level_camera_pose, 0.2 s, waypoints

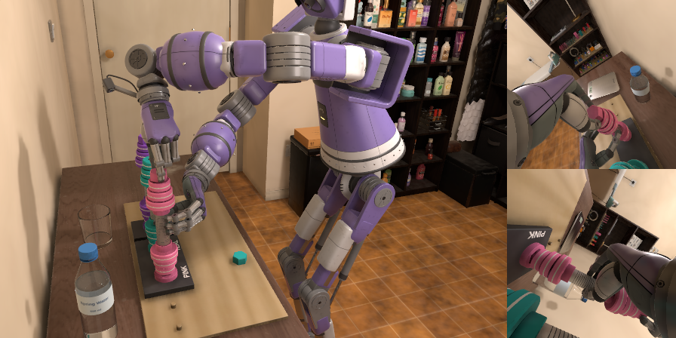R -178 520 818, -69 15 -70, 71 0 -70, 26, tips 15 26 125, 21 66 126, 4 67 125, -13 67 121. L -185 387 813, 0 100 0, -43 0 91, 16, tips 15 -25 125, 15 -69 127, 6 -43 74, -10 -41 66. Base. Camera 677, 1 42 91, 100 -3 0
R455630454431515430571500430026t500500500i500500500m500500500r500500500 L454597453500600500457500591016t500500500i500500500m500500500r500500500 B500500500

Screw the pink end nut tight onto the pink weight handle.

R455630454430515430570500429022t500502500i500499500 L454597453501600500489500599001t501493498i502511497m500500498r500501499 B499500500
